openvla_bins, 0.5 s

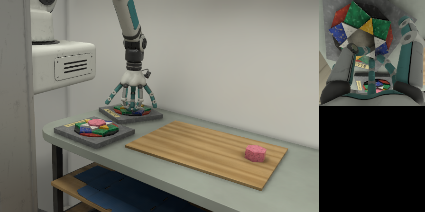R -108 2 1314, -6 96 27, 5 27 -96, 25, tips 0 -20 146, 90 -29 144, 13 17 146, -13 17 146, -101 -32 139. Base. Camera 416, 7 -96 -27

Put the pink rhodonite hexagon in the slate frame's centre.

167 104 88 128 128 128 82 128 116 128 143 124 119 134 136 128 122 136 128 121 125 122 128 128 128
